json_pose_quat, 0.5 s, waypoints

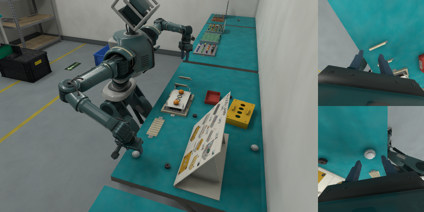R 251 -518 51, 2 44 -90, -100 4 -1, 58. L 273 378 149, 0 -1 -100, 78 -63 1, 44. Base. Camera 588 -1199 826, -25 78 -57, 95 32 2
{"right": {"position": [0.251, -0.518, 0.051], "rotation": [0.165, -0.678, 0.700, 0.152], "gripper": 0.058}, "left": {"position": [0.273, 0.378, 0.149], "rotation": [0.006, 0.902, 0.433, 0.000], "gripper": 0.044}, "base": [0.000, 0.000, 0.000]}

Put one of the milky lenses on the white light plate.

{"right": {"position": [0.252, -0.513, 0.019]}}
